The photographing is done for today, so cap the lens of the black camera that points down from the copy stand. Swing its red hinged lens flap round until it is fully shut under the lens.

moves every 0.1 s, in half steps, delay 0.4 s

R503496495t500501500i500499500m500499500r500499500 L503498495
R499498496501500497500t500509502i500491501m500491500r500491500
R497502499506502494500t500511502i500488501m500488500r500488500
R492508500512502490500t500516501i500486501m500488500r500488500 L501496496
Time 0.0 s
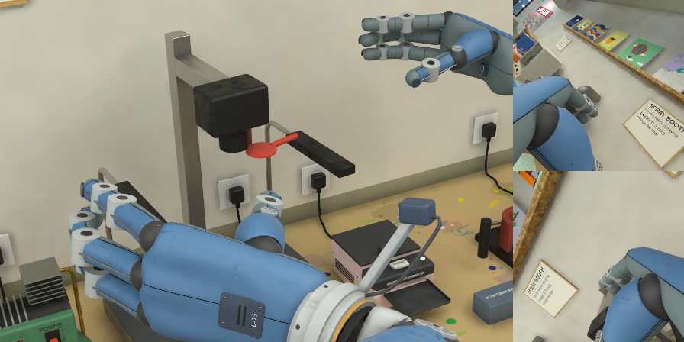C528 R554616571404503472472487595153t526483696i537667699m507668700r478668694e699688510 L479605429475510596596518523153t526517696i537333699m507332700r478331694e504558282

R489514504517504486500i500488500m500488500r500488500
R480520504521506481500t500509499i500489500m500488500r500488500
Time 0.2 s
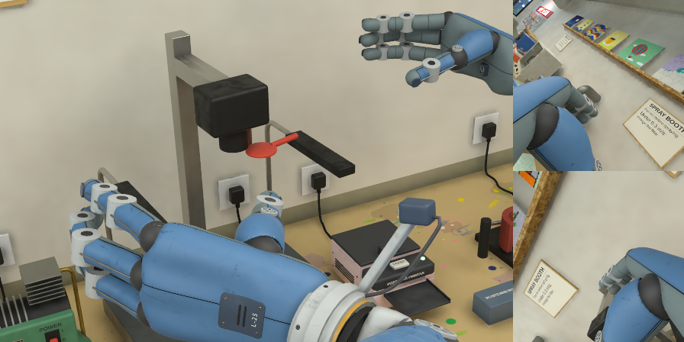C528 R554616571404503473472487595153t526486697i537663699m507665700r478666694e700688510 L479605429475510596596518523153t526517696i537333699m507332700r478331694e504558282

R477524505526508475500t500511500i500489500m500488500r500488500
R475526506529508472500t500512500i500489500m500488500r500488500
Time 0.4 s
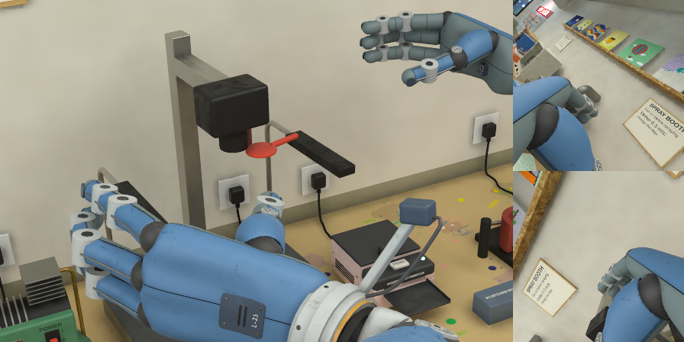C528 R554617571404507473473485595134t527495699i537654700m507656700r478657694e700687511 L479605428475510596596518523153t526517696i537333699m507332700r478331694e504558282

R475528506531508471500t500512500i500489500m500488500r500488500
R472528505533508471500t500510500i500489500m500488500r500488500
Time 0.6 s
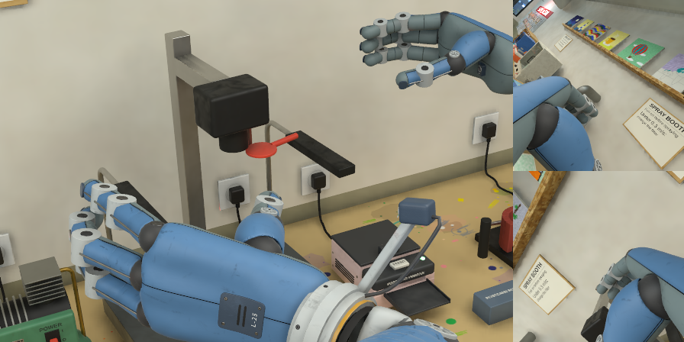C528 R552619572404513475473480594119t527502698i537646700m507648700r478649694e700685512 L479605429475510596596518523153t526517696i537333699m507332700r478331694e504558282

R472530505533508471500t500509500i500495500m500495500r500495500
R471530503533508471500t500503500i500496500m500495500r500496500
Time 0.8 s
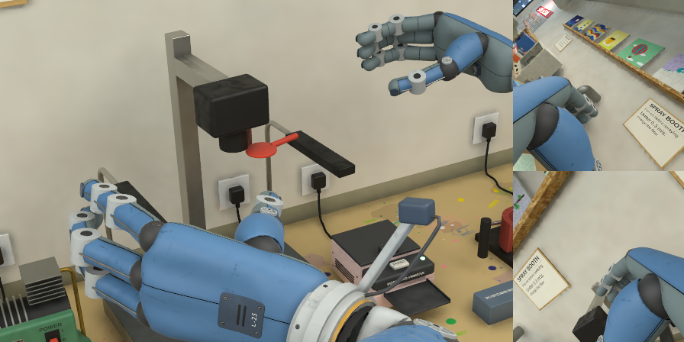C528 R550623573405524479473474593104t527510698i537639700m507641700r478641694e700681514 L479605429475510596596518523153t526517696i537333699m507332700r478331694e504558282

R472532505531508471500t500502500r500498500
R470530503531508471500i500498500m500499500
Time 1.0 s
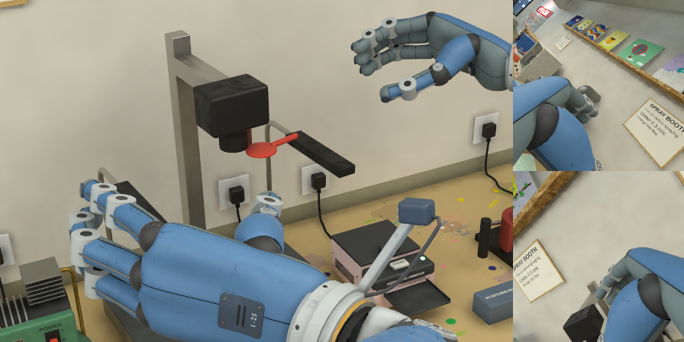C528 R547626575407534484473468591090t527516698i537632700m507633700r478633694e700678516 L479605428475510596596518523153t526517696i537333699m507332700r478331694e504558281

R470532505531508471500t500508499i500494499m500497499
R470532503533508471500t500502500i500498500m500499500
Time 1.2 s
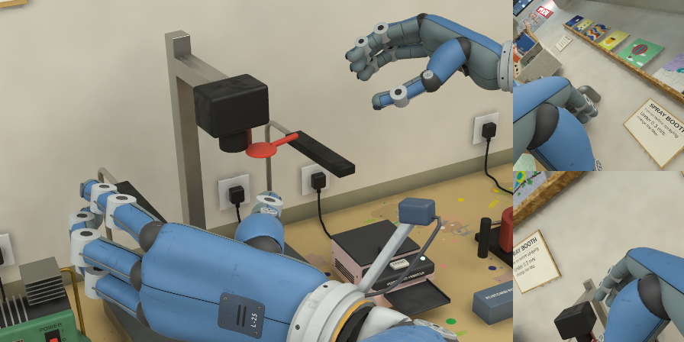C528 R545630576410543490472461588083t527520698i537629700m507631700r478631694e700675518 L479605429475510596596518523153t526517696i537333699m507332700r478331694e504558282

R470534503531508471500i500501500
R468534504531508471500t500497500
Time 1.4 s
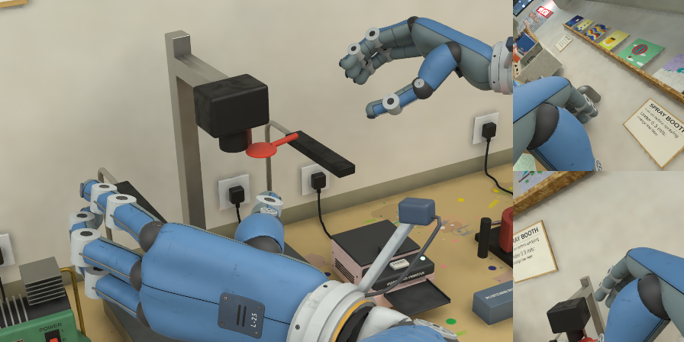C528 R542634577414552497470455584082t527520698i537628700m507629700r478629694e699672520 L479605429475510596596518523153t526517696i537333699m507332700r478331694e504558282

R466534504531508471500
R466534506533508471500t500499500
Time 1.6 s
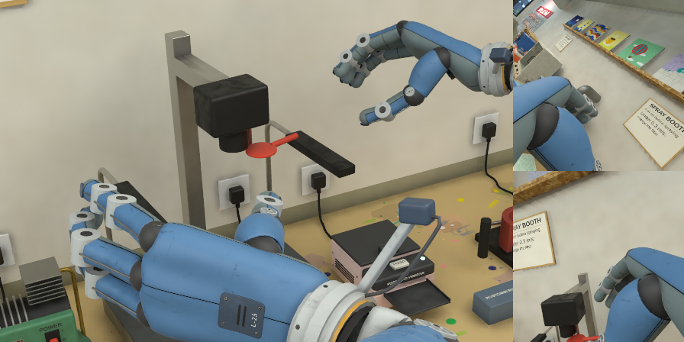C528 R539637578420559505468450580075t527525698i537624699m507627699r478629694e697669522 L479605429475510596596518523153t526517696i537333699m507332700r478331694e504558282

R466536506532506469500
R466538506531506471500
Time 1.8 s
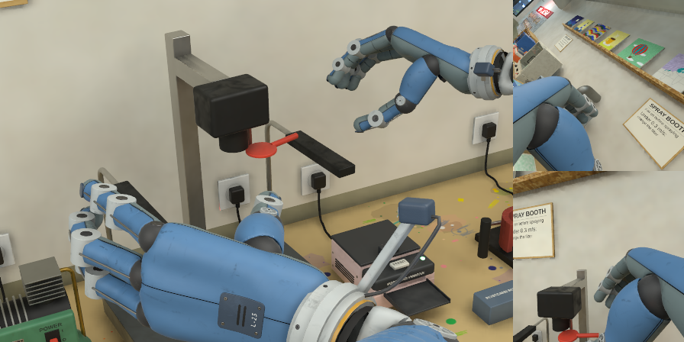C528 R537641579425565513465445576078t527523698i537627700m507628700r478629694e695666525 L479605429475510596596518523153t526517696i537333699m507332700r478331694e504558282

R467540508531508471500
R469536508530508474500
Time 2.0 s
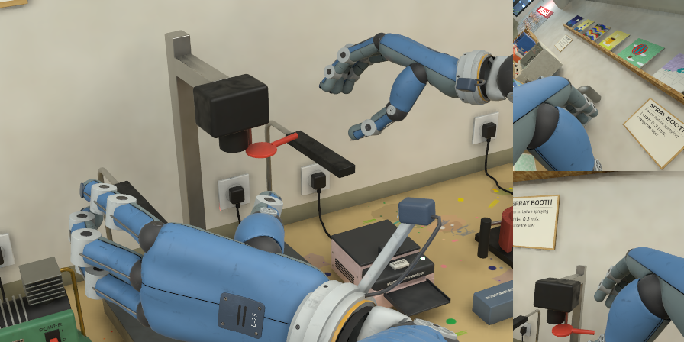C528 R534645581432570522462441571079t527522698i537627700m507628700r478629694e693662528 L479605429475510596596518523153t526517696i537333699m507332700r478331694e504558282

R471530507526506477500
R477526505519504481500
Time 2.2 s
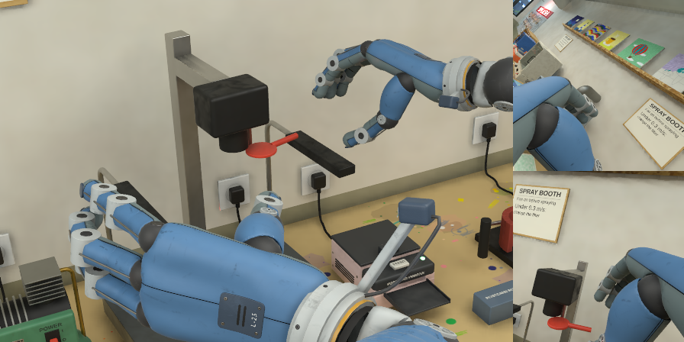C528 R531649582439574530458438566080t526522698i537627700m507628700r478629694e690658531 L479605429475510596596518523153t526517696i537333699m507332700r478331694e504558282

R482520503514502485500
R490510501510502491500
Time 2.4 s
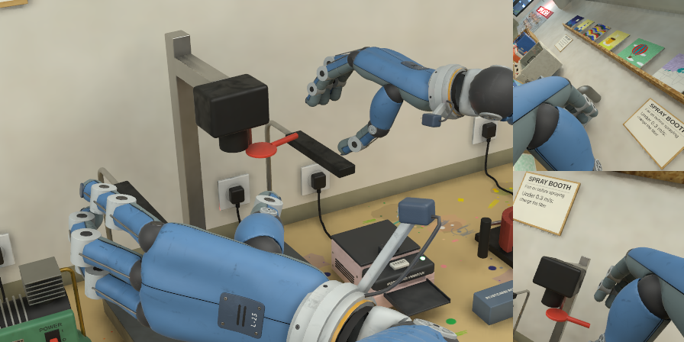C528 R528653584446575539454435561080t526522698i537627700m507628700r478629694e686655533 L479605429475510596596518523153t526517696i537333699m507332700r478331694e504558282

hold
hold
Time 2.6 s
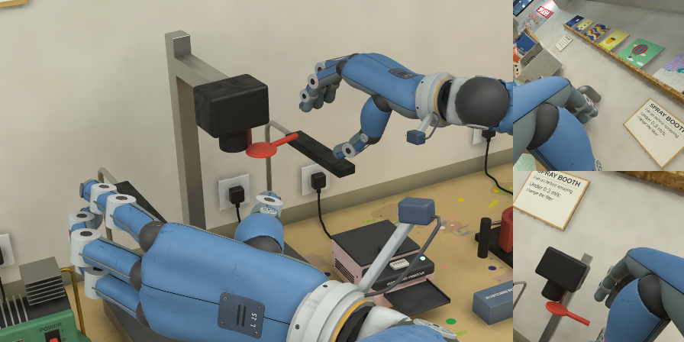C528 R526656585452575545451434558080t526522698i537627700m507628700r478629694e683652535 L479605429475510596596518523153t526517696i537333699m507332700r478331694e504558282

hold
hold
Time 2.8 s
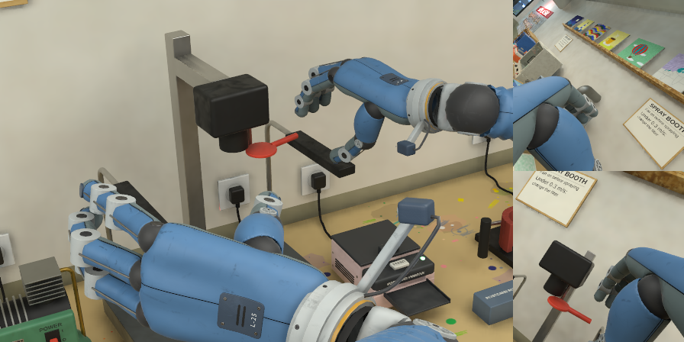C528 R525658586455575548449434555080t526522698i537627700m507628700r478629694e682650537 L479605429475510596596518523153t526517696i537333699m507332700r478331694e504558282

hold
R503494495
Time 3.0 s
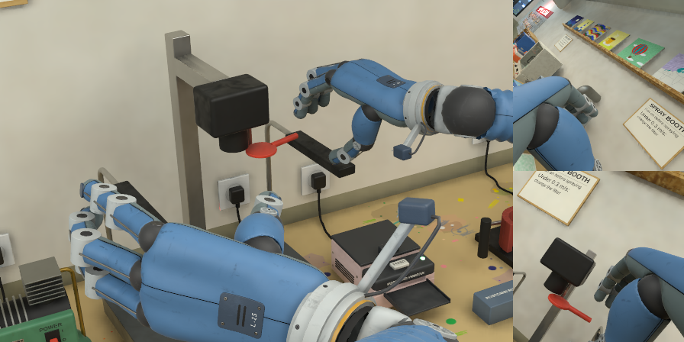C528 R525658586456575549449434555080t526522698i537627700m507628700r478629694e681650537 L479605429475510596596518523153t526517696i537333699m507332700r478331694e504558282

R502492493
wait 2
R503494495
hold
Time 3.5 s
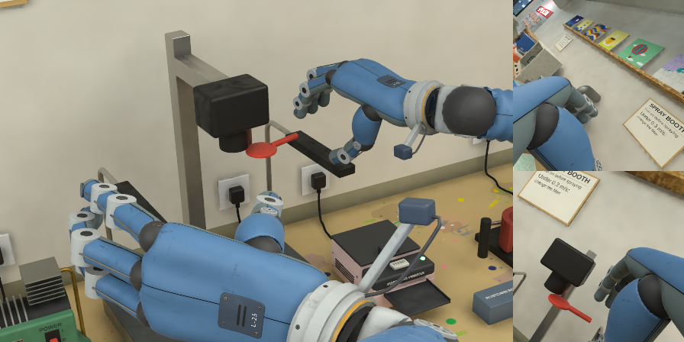C528 R525658586455575549449434555080t526522698i537627700m507628700r478629694e681650537 L479605429475510596596518523153t526517696i537333699m507332700r478331694e504558282

hold
R501498496497502503500
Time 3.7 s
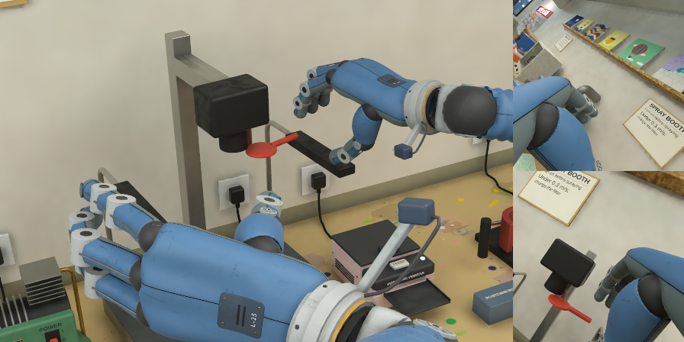C528 R525657586455575549449434555080t526522698i537627700m507628700r478629694e681650537 L479605429475510596596518523153t526517696i537333699m507332700r478331694e504558282

R499502496494506506500
R499506496488510510500
R497510497483514514500
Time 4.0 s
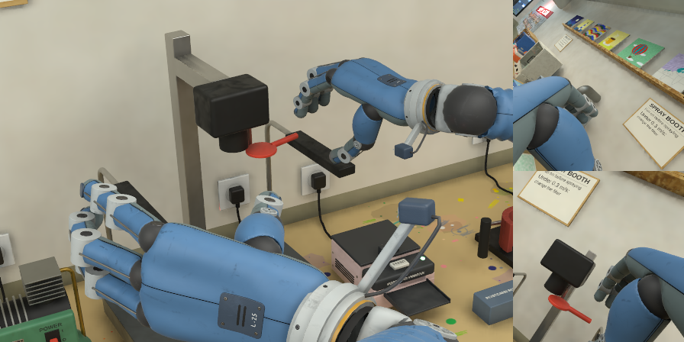C528 R525657586455575549449434555080t526522698i537627700m507628700r478629694e681650537 L479605429475510596596518523153t526517696i537333699m507332700r478331694e504558282

R495514497478518517500
R494516500475520520500
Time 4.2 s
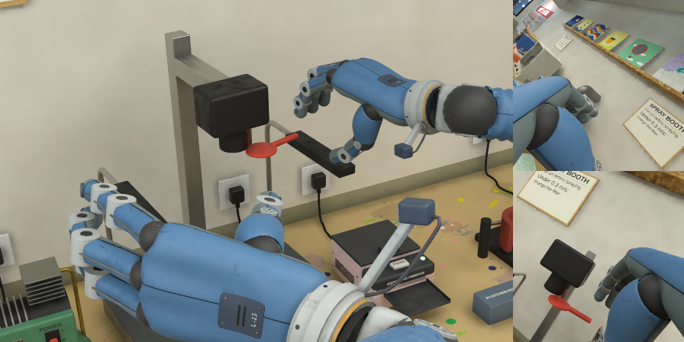C528 R525658585455575548451434557080t526522698i537627700m507628700r478629694e681650537 L479605429475510596596518523153t526517696i537333699m507332700r478331694e504558282

R490516503473522521500
R485516507473522521500
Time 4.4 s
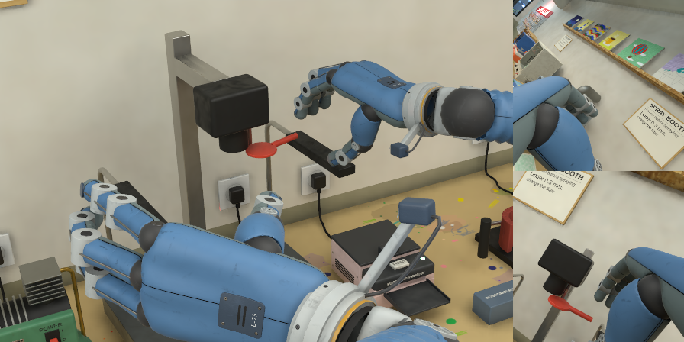C528 R524659585454576546456435562080t526522698i537627700m507628700r478629694e680649537 L479605429475510596596518523153t526517696i537333699m507332700r478331694e504558282

R476512512473524521500
R467510517473522521500
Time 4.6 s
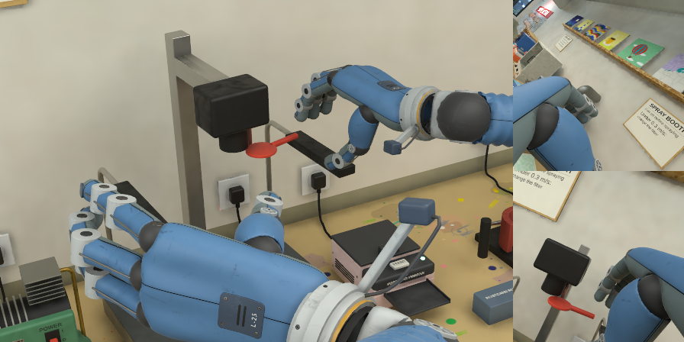C528 R524661585451576543464438570080t526522698i537627700m507628700r478629694e678648538 L479605429475510596596518523153t526517696i537333699m507332700r478331694e504558282

R461506523478518517500
R458506528483514514500
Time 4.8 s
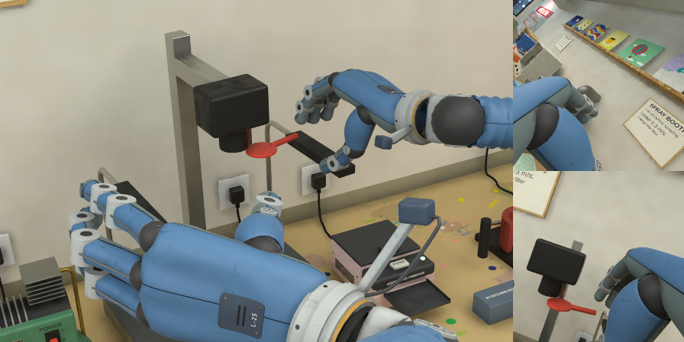C528 R522662586449576540473442577080t526522698i537627700m507628700r478629694e676646540 L479605429475510596596518523153t526517696i537333699m507332700r478331694e504558282

R465512530
R473524527
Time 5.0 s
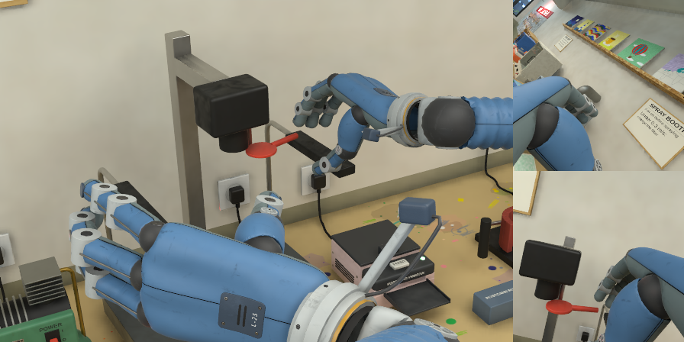C528 R519664588446576537483448584080t526522698i537627700m507628700r478629694e672643542 L479605429475510596596518523153t526517696i537333699m507332700r478331694e504558282

R483532518
R492534509
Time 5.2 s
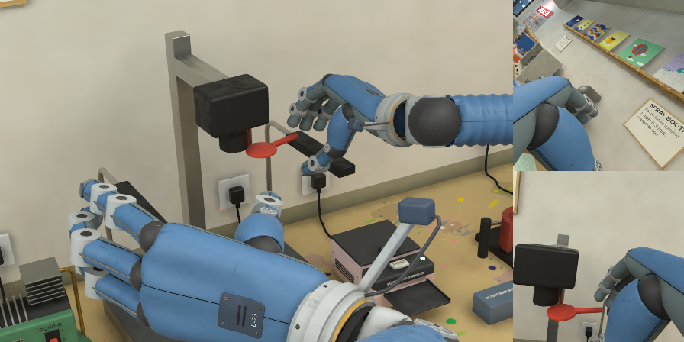C528 R515665590444576534490453587080t526522698i537627700m507628700r478629694e667639543 L479605429475510596596518523153t526517696i537333699m507332700r478331694e504558282

R503528497
R510520486 L503496495
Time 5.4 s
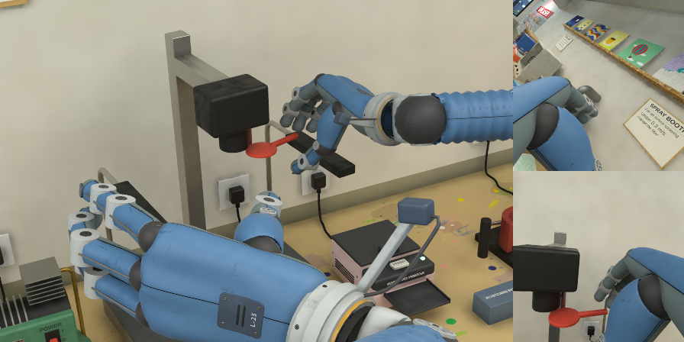C528 R512667593444576534492454588080t526522698i537627700m507628700r478629694e664636544 L479605429475510596596518523153t526517696i537333699m507332700r478331694e504558282

R516510476500500500500
R517502467
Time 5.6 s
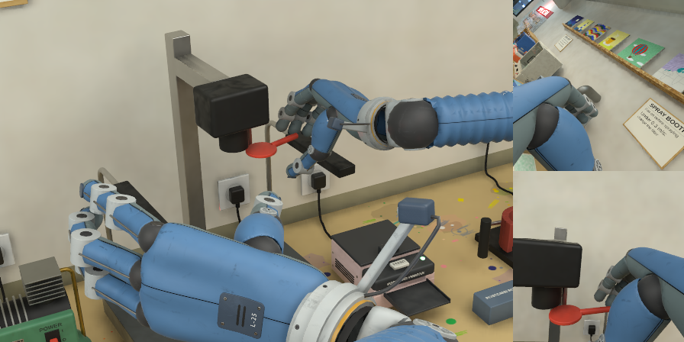C528 R511671595444576534492454588080t526522698i537627700m507628700r478629694e663636545 L479605429475510596596518523153t526517696i537333699m507332700r478331694e504558282

R517498455
R515496441499500498500
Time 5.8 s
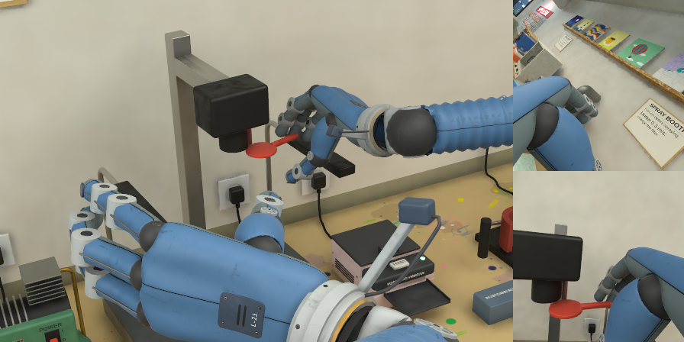C528 R511673594444575534492454588080t526522698i537627700m507628700r478629694e663636545 L479605429475510596596518523153t526517696i537333699m507332700r478331694e504558281

R506496427
R494494420499500496500
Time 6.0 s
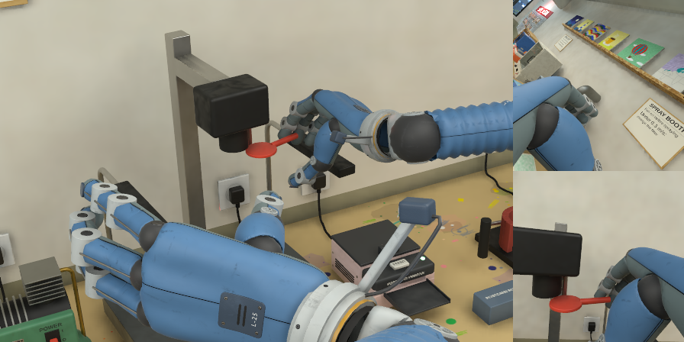C528 R513674592444575534492453588080t526522698i537628700m507628700r478629694e665637544 L479605428475510596596518523153t526517696i537333699m507332700r478331694e504558281

R478494417496500495500
R465494423
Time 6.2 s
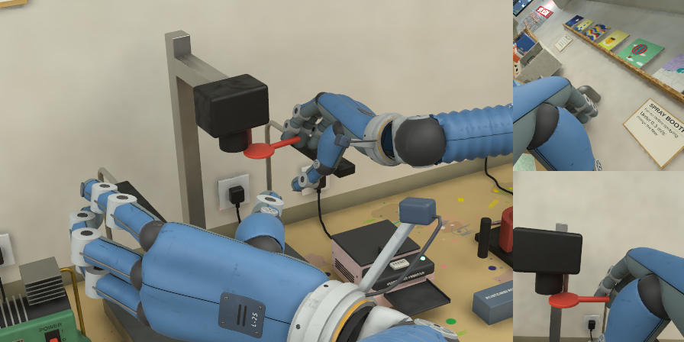C528 R514674587444575534492454588080t526522698i537628700m507628700r478629694e666638544 L479605428475510596596518523153t526517696i537333699m507332700r478331694e504558281

R456496434496498495500
R457496449
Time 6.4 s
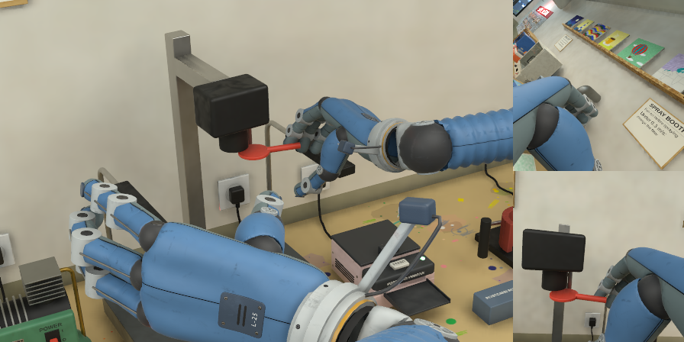C528 R514674581444575535492453588080t526522698i537628700m507628700r478629694e664637544 L479605429475510596596518523153t526517696i537333699m507332700r478331694e504558281

R461496464
R469496476
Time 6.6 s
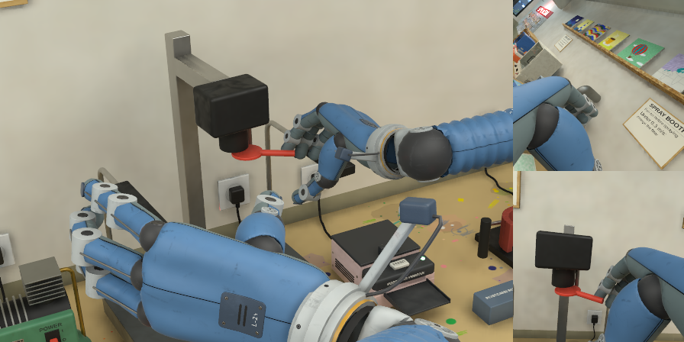C528 R511673574445576534492454589080t526522698i537628700m507628700r478629694e659633546 L479605428475510596596518523153t526517696i537333699m507332700r478331694e504558282

R476494484
R481494487i500499500
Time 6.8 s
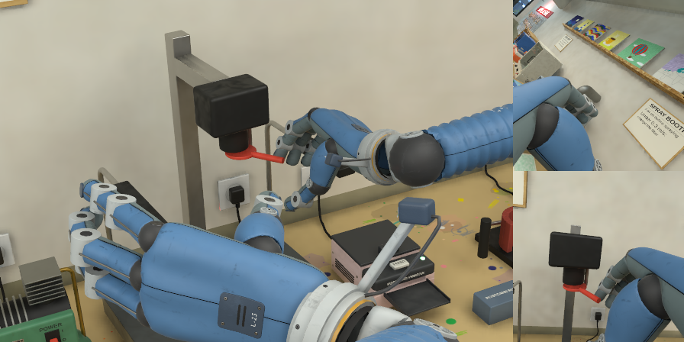C528 R507674569446577534491455589080t526522698i537628700m507628700r478629694e653629547 L479605428475510596596518523153t526517696i537333699m507332700r478331694e504558282

R484494488
R486496490
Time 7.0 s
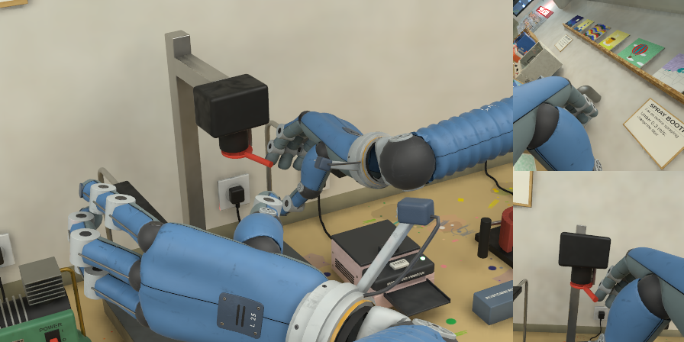C528 R504674567446577533491455589080t526522698i537628700m507628700r478629694e649626547 L479605429475510596596518523153t526517696i537333699m507332700r478331694e504558282

R491496492
Ri501498500
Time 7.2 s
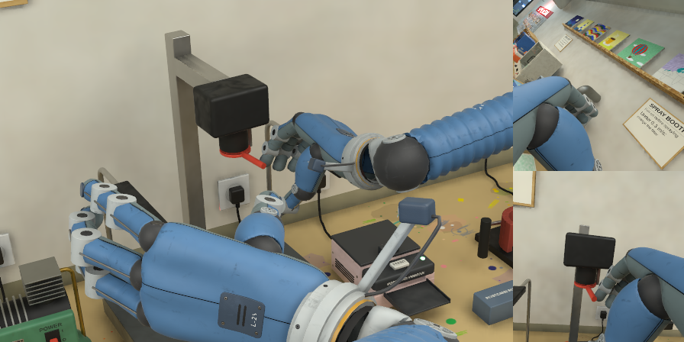C528 R502674566446577533491455589080t526522698i537628700m507628700r478629694e646624547 L479605429475510596596518523153t526517696i537333699m507332700r478331694e504558282

hold
hold
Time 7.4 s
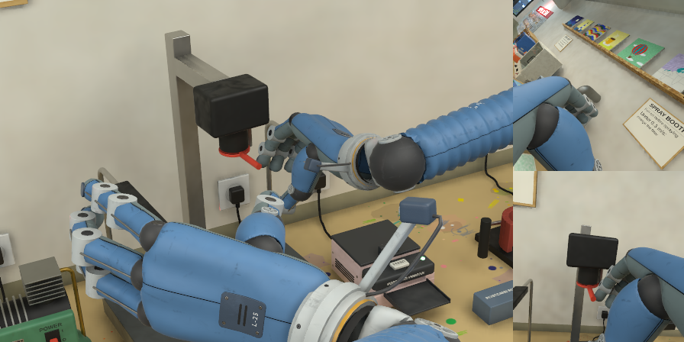C528 R501674566446577533491456589080t526522698i536628700m507628700r478629694e645623547 L479605429475510596596518523153t526517696i537333699m507332700r478331694e504558282

R510492493t500492500i501508500m500509500r500508500
R527488492t500483500i502519500m500517500r500516500
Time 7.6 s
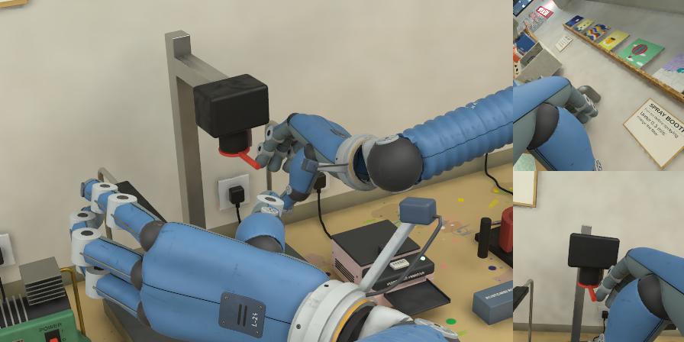C528 R501674566446577533491456589080t526522698i536628700m507628700r478629694e644623547 L479605429475510596596518523153t526517696i537333699m507332700r478331694e504558282

R549476495t500476500i502524499m500524500r500523500
R570462501t500474500i500529499m500525500r500524500
R584444507t501480499i499518500m500523500r500522500
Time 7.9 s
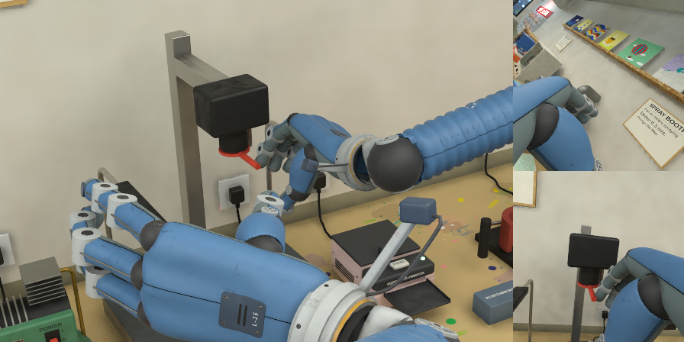C528 R501674566446577533491456589083t526520698i537629700m507629700r478631694e644623547 L479605429475510596596518523153t526517696i537333699m507332700r478331694e504558282

R592430513t500486498i499508500r500515499
R591418517i499503499
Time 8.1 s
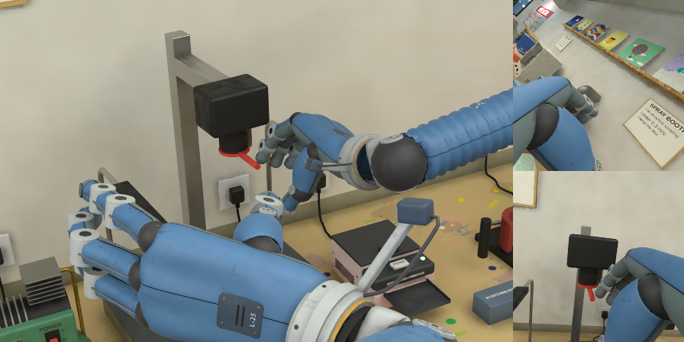C528 R504672565446577533490455589113t526506698i538646700m507644700r478645694e648625547 L478605428475510596596518523153t526517696i537333699m507332700r478331694e504558282

R586414521r500503500
R574418523
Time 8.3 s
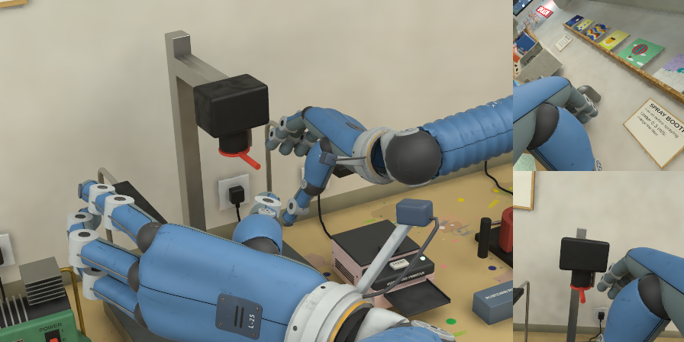C528 R511668566446577533490455589147t526489698i538664699m507661700r478661694e657630546 L479605428475510596596518523153t526517696i537333699m507332700r478331694e504558281

R562428523i500501500
R545442517
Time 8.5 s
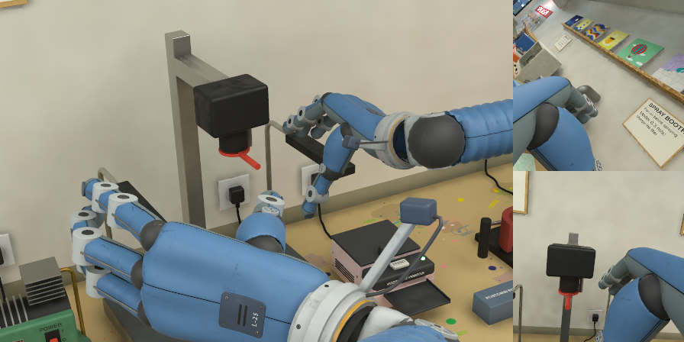C528 R519661567446577533490455589153t526483697i537664699m507667700r478668693e666637544 L480604429475510596596518523153t526517696i537333699m507332700r478331694e504558282

R531456513
R519474507
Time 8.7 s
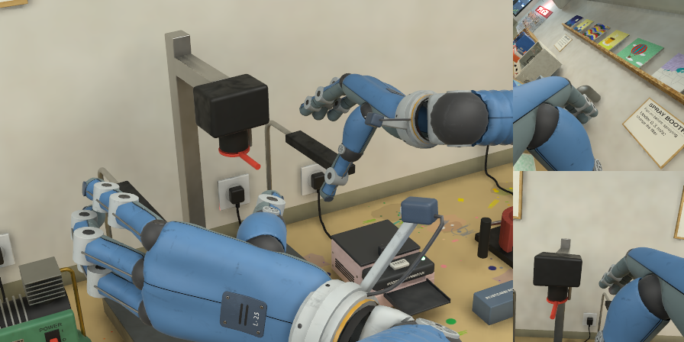C528 R527654570446577532490456589153t526483696i537667698m507667700r478669694e672643542 L479604429475510596596518523153t526517696i537333699m507332700r478331694e504558282

R509486501502502499500
hold
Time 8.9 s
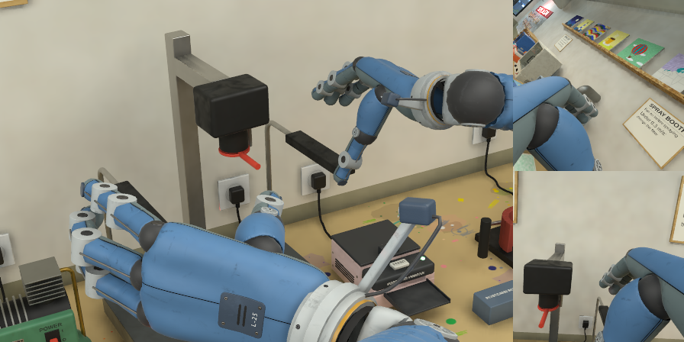C528 R531649572446578532490456589153t526483696i537668698m507667700r478669694e674646540 L479605428475510596596518523153t526517696i537333699m507332700r478331694e504558281

hold
hold
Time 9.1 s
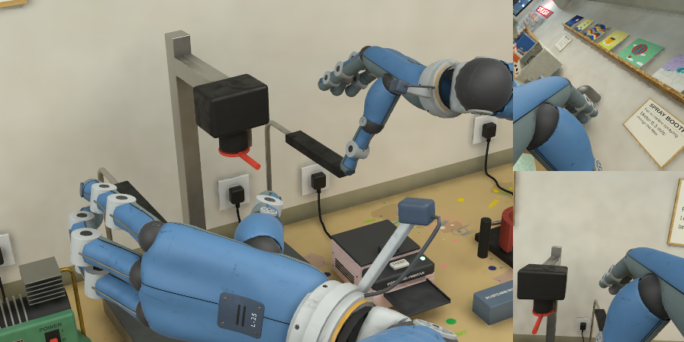C528 R533646573446578532490456589153t526483696i537667698m507667700r478669694e675647540 L479605429475510596596518523153t526517696i537333699m507332700r478331694e504558282

hold
R503496497
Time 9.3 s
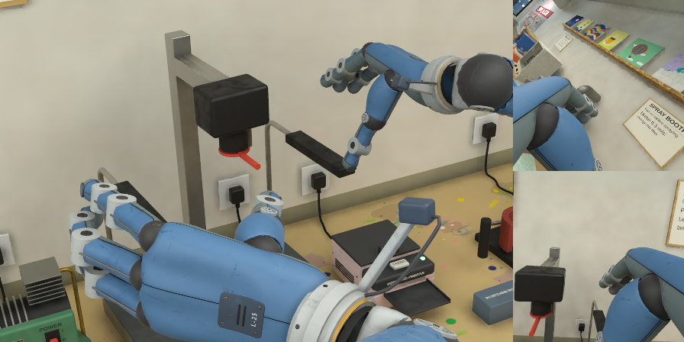C528 R533646573446578533490456589153t526483696i537667698m507667700r478669694e675647540 L479605429475510596596518523153t526517696i537333699m507332700r478331694e504558282

hold
hold
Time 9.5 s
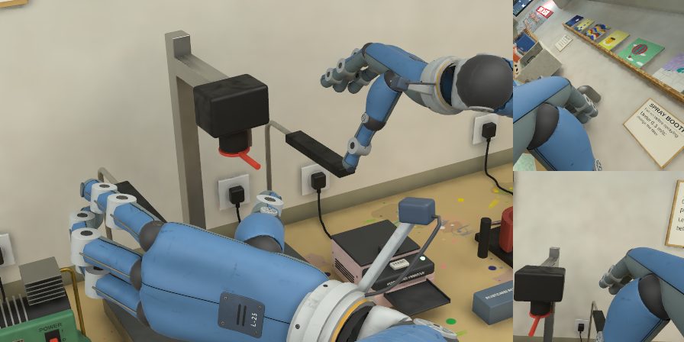C528 R533646573446578533490455589153t526483696i537667698m507667700r478669694e675647540 L479605429475510596596518523153t526517696i537333699m507332700r478331694e504558282

hold
hold
hold
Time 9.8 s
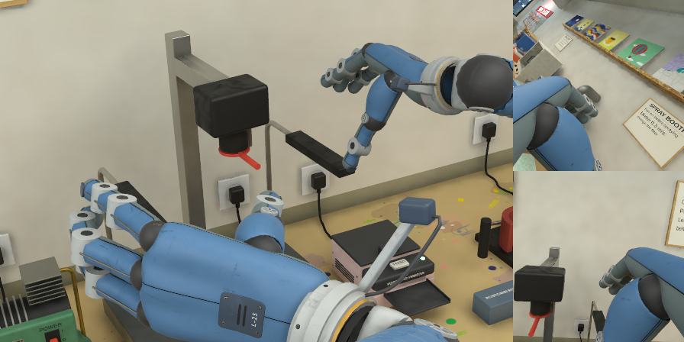C528 R533646573446578533490455589153t526483696i537667698m507667700r478669694e675647540 L479605429475510596596518523153t526517696i537333699m507332700r478331694e504558282

hold
hold
